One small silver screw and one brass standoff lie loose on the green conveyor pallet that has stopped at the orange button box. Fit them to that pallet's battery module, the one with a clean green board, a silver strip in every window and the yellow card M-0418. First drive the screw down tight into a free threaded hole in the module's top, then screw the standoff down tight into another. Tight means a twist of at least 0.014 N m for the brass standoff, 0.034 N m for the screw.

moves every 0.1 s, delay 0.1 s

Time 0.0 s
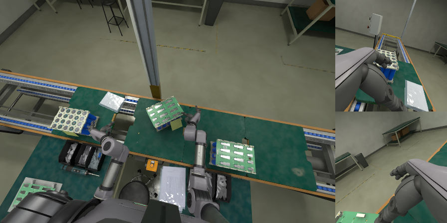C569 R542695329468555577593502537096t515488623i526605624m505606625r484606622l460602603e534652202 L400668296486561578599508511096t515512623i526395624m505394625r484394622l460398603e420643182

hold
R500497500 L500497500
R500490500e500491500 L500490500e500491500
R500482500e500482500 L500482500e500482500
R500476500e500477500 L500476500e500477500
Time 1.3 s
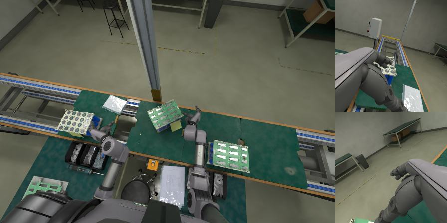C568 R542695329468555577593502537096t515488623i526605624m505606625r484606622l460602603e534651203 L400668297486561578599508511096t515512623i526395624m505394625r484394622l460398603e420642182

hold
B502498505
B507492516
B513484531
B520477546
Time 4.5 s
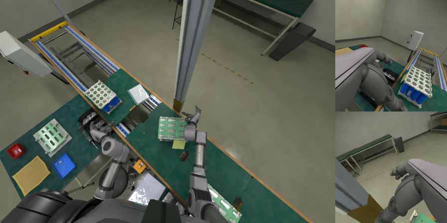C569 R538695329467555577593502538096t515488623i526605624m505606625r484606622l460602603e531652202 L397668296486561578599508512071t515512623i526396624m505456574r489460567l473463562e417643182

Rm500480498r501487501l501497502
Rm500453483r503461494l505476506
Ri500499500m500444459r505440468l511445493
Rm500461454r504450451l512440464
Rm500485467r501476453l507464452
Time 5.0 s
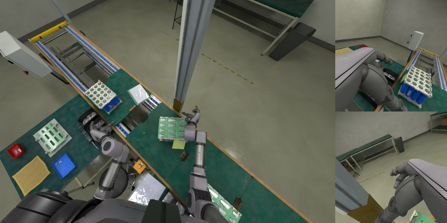C569 R538695329467555577593502538079t515488623i526605625m505559607r488564614l466574609e531652202 L397668296486561578599508512071t515512623i526396624m505456574r489460567l473462560e417643182

Rm500497487r500495474
Rm500500496r500500491l500500489
Rt500501500i500498501m500500499r500500497l500501496 Lt500499500i500502501
R505499498501501497500t500504501i499492501r500500499 L501504499499500500500t500496501i499508501
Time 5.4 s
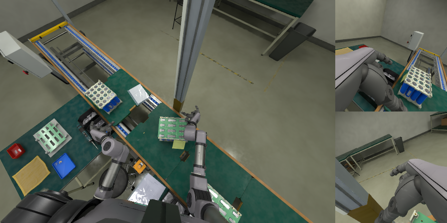C569 R538695329467555577593502538071t515488623i526604624m505544575r489540567l473537562e531652202 L397668296486561578599508512071t515512623i526396624m505456574r489460567l473462560e417643182

R513498495502501493500t500507501i499488501 L502511498497499499500t500493501i499512501
R522497491503502488500t500509501i499488500 L503518496495499499500t500491501i499512500
R529496488504502484500t500510501i499490495 L504523495494499499500t500490501i499510495
R532493487505502482500t500510498i499490491 L505526494493499499500t500490498i499510491
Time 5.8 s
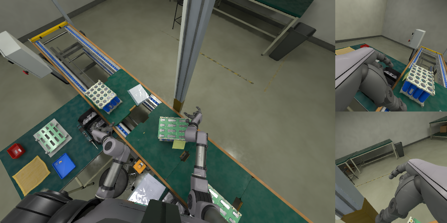C569 R543695327474556578593493536058t515495624i525592626m505544574r489540566l473538560e532652200 L397672295485564576599508512058t515505624i525408626m505456574r489460567l473462560e419643182

R533491486504502482500t500511493i499490487 L507528494492499498500t500489493i499510487
R534488485504502481500t500511488i499491489 L508529494492499498500t500489488i499509489
R532487484504501480500t500510486i499491493 L508528494492499499500t500490486i499509493
R530486483504500480500t500510490i499490497 L508527494491499499500t500490490i499510497
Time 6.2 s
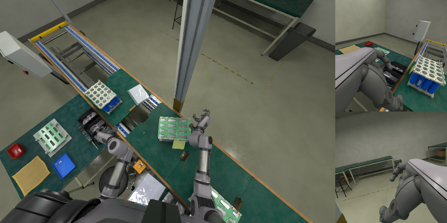C569 R557691321490556582588467533036t515509618i524578612m505544574r489540566l473538560e535653194 L400684292486572568599507513036t515491618i524422612m505456574r489460567l473462560e424645183

R529485483504500481500t500510495i499491499 L509527494491499498500t500490495i499509499
R528483483504499481500t500511499i499490500 L510527495491499498500t500489499i499510500
R526481483503499480500t500510500i499495500 L510527495492499498500t500490500i499505500
R524479483502499479500t500509500i499495500 L511527495491499498500t500492500
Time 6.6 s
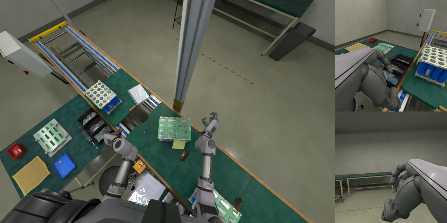C569 R570685314504552585576443531018t515522608i523566610m505544574r489540566l473538560e537653187 L403695289486580559599507513018t515478608i523434610m505456574r489460567l473462560e430646185

R521478482502498480500t500506500i500496500 L511527494491500498500t501496498i500506497m500500498r500500498l500500499
R518477483502497481500t500498499i500498499 L512526495491500498500t500505500i500502500m500500499r500500499l500501500
R516477483501497480500t501502497i500491496m500500498r500500498l500500499 L513527495491500498500t500503500m500500501
R511476485500496480500t500498500i500499500m500499500r500499500l500499500 L514526496491500498500t499499501m500500501r500500501
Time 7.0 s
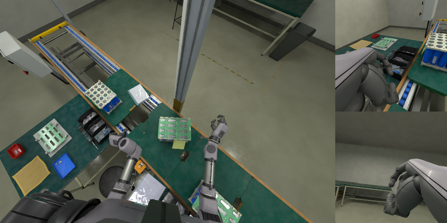C569 R579676307515547587555423532007t515530609i522561610m505544574r489540566l473538560e539652181 L408707287488587549599506513009t516472608i522440608m505456573r489460565l473462559e435648188

R507477485499495480500t500502501i500501501m500500501r500500501 L514525496491501498500t500496500
R502480485498494481500t500503500i500499500m500500501r500500501 L515525496491501498500t500497499i500502499l500499500
R497483487497494482500t500503501i500502501 L515525495491501497500t500499500i500499500
R492486488497493483500t500502500l500501500 L515524496491501497500t500498500i500499500
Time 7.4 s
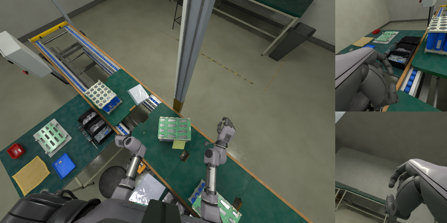C569 R582667301521543588530412537005t516531608i522559609m505543575r489540566l473537560e540651175 L414718285491592537599505511008t515471608i522439609m505456574r489460566l473463560e439649193

R487487489496492482500 L514525495490501498500
R481491490496491483500 L515524496490501498500
R475492491496489484500 L516525495490501498500
R470497492495487485500 L516525495490502497500
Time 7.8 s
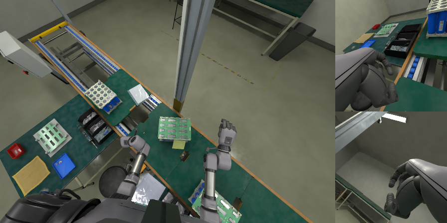C569 R577661296522543587503410544004t516533608i522560610m505544574r489540566l473538560e538649170 L421728282495597525599503510007t515469608i522438609m505456574r489460566l473462560e443651198

R466501492495486486500 L515525494490502497500
R463507492494485488500 L514524494490502498500
R460511492494484489500 L513523494490502498500
R460517490493484491500 L511520494491501498500
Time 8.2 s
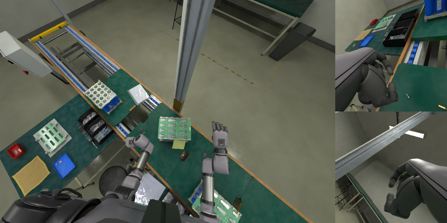C569 R563662293515547587478416549004t516533608i522560610m505544574r489540566l473538560e537647165 L427739279498599511600501507007t515469608i522438609m505456574r489460566l473462560e447652205

R459521489491484492500 L508516495493501499500
R460525487490483493500 L505510496495501499500
R461528485489483494500 L502504499
R463532482487484496500 L500501500500500500500
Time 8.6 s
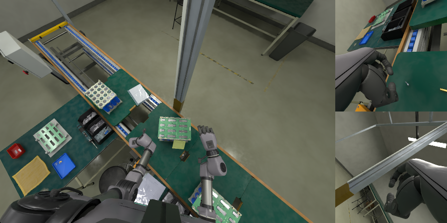C569 R546670288503556583457426551004t516533608i522560610m505544574r489540566l473538560e536646162 L431745277500600500600500505007t515469608i522438609m505456574r489460566l473462560e449652211

R465533480487485497500
R468535478486486497500
R470536476485486497500
R472536473484487497500
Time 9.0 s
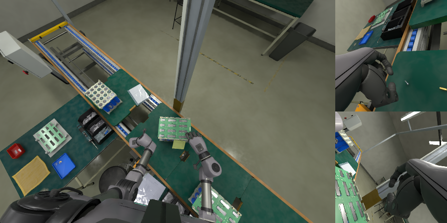C569 R531684280491570571442439553004t516533608i522560610m505544574r489540566l473538560e536645160 L431746277500600500600500505007t515469608i522438609m505456574r489460566l473462560e449652211

R475535472484488498500
R477536470484488498500
R479536468483489498500
R481534466483490498500
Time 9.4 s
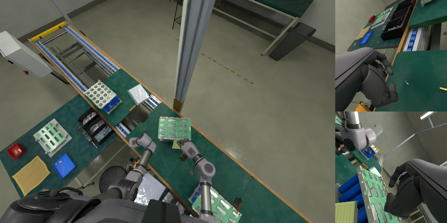C569 R520699268484584551431453555004t516533608i522560610m505544574r489540566l473538560e536644158 L431746277500600500600500505007t515469608i522438609m505456574r489460566l473462560e449652211

R483534465482491498500
R485533464482491498500
R488530464483492498500
R491525467485494498500
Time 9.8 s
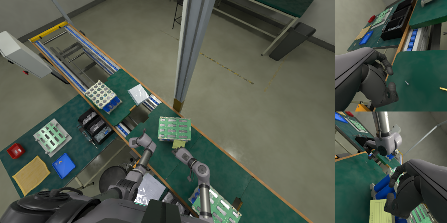C569 R513714252482595526422470555004t516533608i522560610m505544574r489540566l473538560e536644157 L431746277500600500600500505007t515469608i522438609m505456574r489460566l473462560e449652211

R493520472487495498500
R496512483491497499500
R498505493
hold
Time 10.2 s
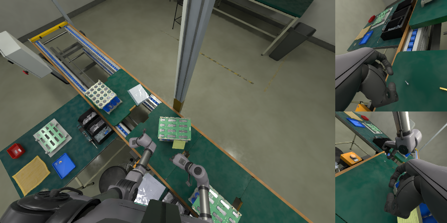C569 R510722240483598508418482554004t516533608i522560610m505544574r489540566l473538560e536643157 L431746277500600500600500505007t515469608i522438609m505456574r489460566l473462560e449652211

hold
L499503502500514500500
L498506504500529500500
R500500500 L497507504500541500500
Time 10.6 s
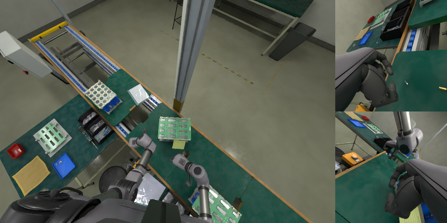C569 R510723240483598507418482554004t516533608i522560610m505544574r489540566l473538560e536643157 L431746278500600500600500499007t515469608i522438609m505456574r489460566l473462560e448652210

L498507505500547500500
L498507505500545500500
L498507504500538500500
L499504503501523499500
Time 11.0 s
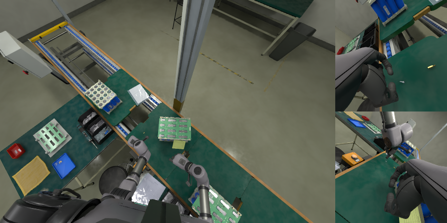C569 R510723240483598507418482554004t516533608i522560610m505544574r489540566l473538560e536644157 L430749279500600499582500443007t515469608i522438609m505456574r489460566l473462560e442652201

L500501501501509499500
hold
hold
L499508502
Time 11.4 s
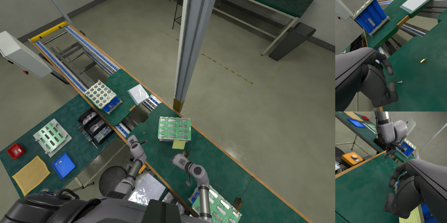C569 R510723240483598507418482554004t516533608i522560610m505544574r489540566l473538560e536644157 L430750280500600500568500427007t515469608i522438609m505456574r489460566l473462560e438651199

L499515503500499500500
L499516504
L500513502
L500511500
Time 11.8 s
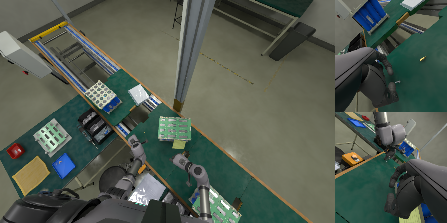C569 R510723240483598507418482554004t516533608i522560610m505544574r489540566l473538560e536643157 L429755281500600500569500427007t515469608i522438609m505456574r489460566l473462560e438652204

L500508500
hold
L500501501
hold
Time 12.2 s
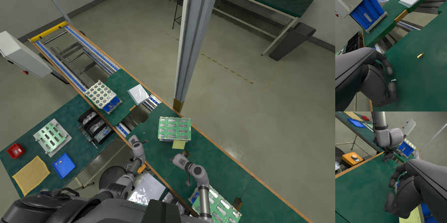C569 R510723240483598507418482554004t516533608i522560610m505544574r489540566l473538560e536643157 L429758281500600500569500427007t515469608i522438609m505456574r489460566l473462560e437653207

Lt500499500i500502500
Lt500496500i500505500
hold
Lt500496500i500505500
Lt500497500i500505500
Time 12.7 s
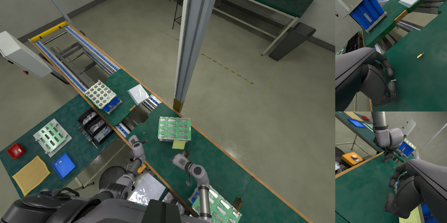C569 R510723240483598507418482554004t516533608i522560610m505544574r489540566l473538560e536643157 L429758281500600500569500427002t515466608i522442610m505456574r489460566l473462560e437653207

Lt500497500i500505500
Lt500497500i500505500
Lt500496500i500504500
Lt500496500
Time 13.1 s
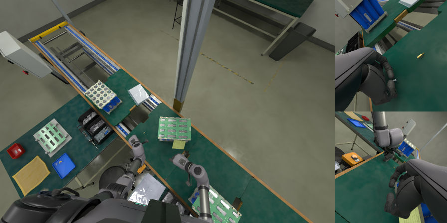C569 R510723240483598507418482554004t516533608i522560610m505544574r489540566l473538560e536643157 L429758281500600500569500427000t516463609i521448610m505456574r489460566l473462560e437653207

Lt500496500
Lt500499499i500502499
Lt501497497i500505497m500500498r500500498l500500498
Lt501496497m500500497r500500497
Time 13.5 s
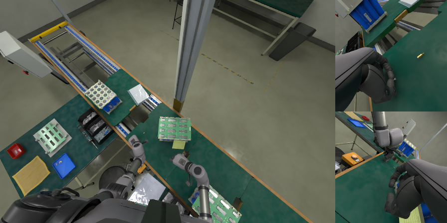C569 R510723240483598507418482554004t516533608i522560610m505544574r489540566l473538560e536643157 L429758281500600500569500427000t515460609i521449610m505456574r489460566l473462560e437653207

Lm500500497l500500497
Lm500500497r500500497
L500498500m500500497r500500497l500500498
L500496500m500500497l500500498
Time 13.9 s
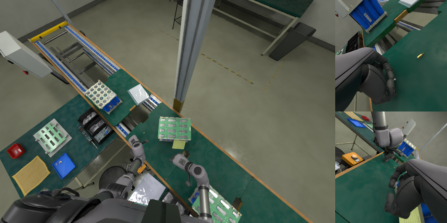C569 R510723240483598507418482554004t516533608i522560610m505544574r489540566l473538560e536643157 L429758281500600500569500427000t515461609i521450610m505456571r489460563l473462557e437653207

L500494499m500500497r500500497l500500498
L500492500
L500490500m500500497r500499498l500499498
L500490500
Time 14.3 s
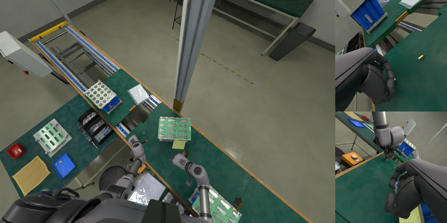C569 R510723240483598507418482554004t516533608i522560610m505544574r489540566l473538560e536643157 L429756281500600500569500427000t515461609i521450610m505456567r489460559l473462554e437652205

hold
Lm500499499r500499499l500499499
hold
hold
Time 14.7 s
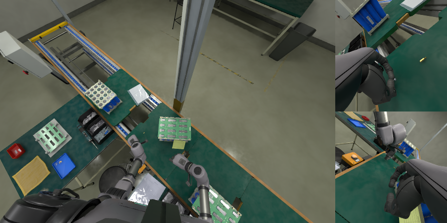C569 R510723240483598507418482554004t516533608i522560610m505544574r489540566l473538560e536644157 L429753281500600500569500427000t515461609i521450610m505456565r488459558l472461553e438652202

L502498499497503498500
L505496498495506496500
L510495496493509492500
L515494494493511490500
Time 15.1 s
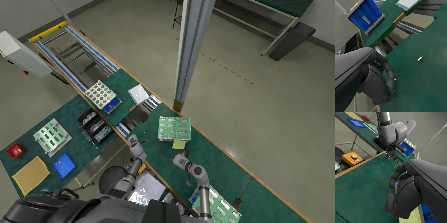C569 R510723240483598507418482554004t516533608i522560610m505544574r489540566l473538560e536644157 L431752280504600495565494424000t515461609i521450610m505455564r488458558l472460552e438652201

L520492493495513488500
L522491491498514487500
L524490489500514486500
L526488489502514486500
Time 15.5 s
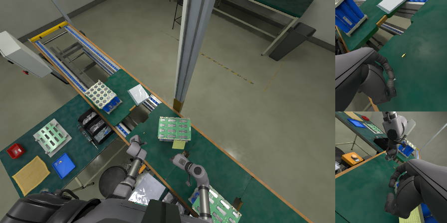C569 R510723240483598507418482554004t516533608i522560610m505544574r489540566l473538560e536644157 L439749277520597488547479414000t515461609i521450610m505455564r488458558l472460552e438651196

L527487488504513485500
L528485486506512484500
L528485483507509484500
L530484481508508484500
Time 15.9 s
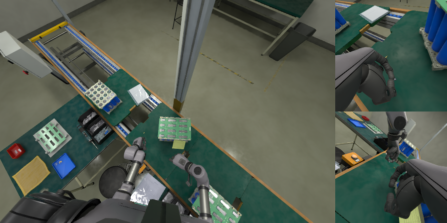C569 R510723240483598507418482554004t516533608i522560610m505544574r489540566l473538560e536644157 L451743272537592489527478406000t515461609i521450610m505455564r488458558l472460552e438648188

L531486476508506483500
L532488472508504482500
R498503500500499500500 L535492467505502481500
R496506501500498500500 L536497465503501480500
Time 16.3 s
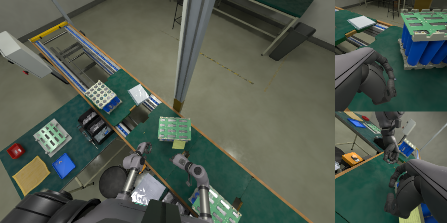C569 R510723240483598507418482554004t516533608i522560610m505544574r489540566l473538560e536644157 L465737262557582495515484402000t515461609i521450610m505455564r488458558l472460552e438644178

R493509503500498501500 L538503463500501480500
R491511502500497501500 L537509464498502481500
R490511503500497501500 L540511466496503480500
R489511503500496501500 L539511471497503480500
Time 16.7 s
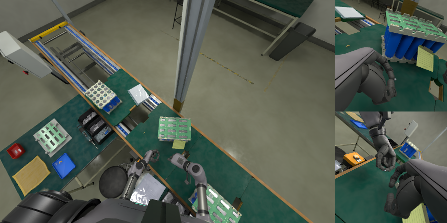C569 R507727241482598506416481550004t516533608i522560610m505544574r489540566l473538560e535645160 L482738247577564494509481402000t515461609i521450610m505455564r488458558l472460552e438641174

R489511503500496502500 L537508480499502480500
R489511502500496502500 L534506488501501481500
R491508502500497501500 L525502499503499485500
R492506502500498501500 L516500505504498489500
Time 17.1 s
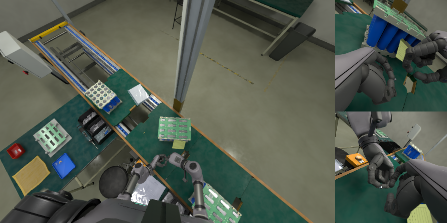C569 R502731242479598505414479546004t516533608i522560610m505544574r489540566l473538560e533647165 L497740240591542493502480402000t515461609i521450610m505455564r488458558l472460552e437645182

R496503501 L507500505503499493500
hold
hold
L500500499
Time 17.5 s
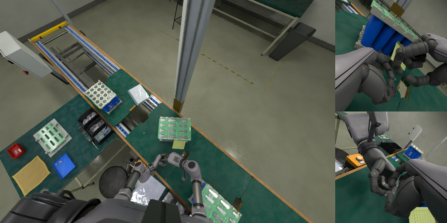C569 R501732242478598505413479545004t516533608i522560610m505544574r489540566l473538560e532647167 L500739242594534496502483401000t515461609i521450610m505455564r488458558l472460552e437648189

R500500500
hold
hold
R500501500501498501500
R500502500503496502500
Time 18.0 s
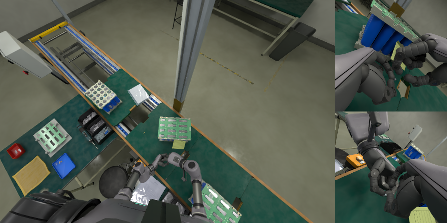C569 R501732242478598505413478545004t516533608i522560610m505544574r489540566l473538560e532647167 L500739242594534496502483401000t515461609i521450610m505455564r488458558l472460552e437648189

R501503500504494504500
R500503500505492505500
R500504500507491506500
R500505500508490506500
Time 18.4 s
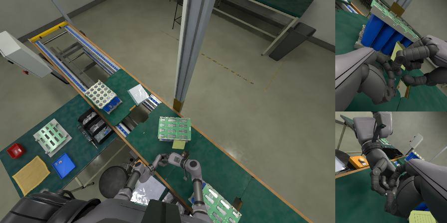C569 R500733242472596509411471535004t516533608i522560610m505544574r489540566l473538560e534648169 L500739242594534496502483401000t515461609i521450610m505455564r488458558l472460552e437648189

R500505500506491505500
R500504500505493504500
R499504500
R499505500501498501500
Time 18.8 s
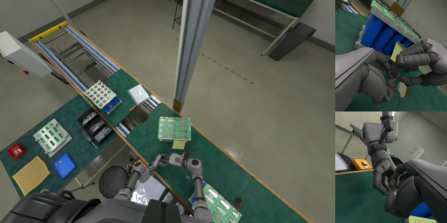C569 R500735242464592514410462522004t516533608i522560610m505544574r489540566l473538560e537650174 L500739242594534496502483401000t515461609i521450610m505455564r488458558l472460552e437648189

R498505501
R498504501
R498503500
hold
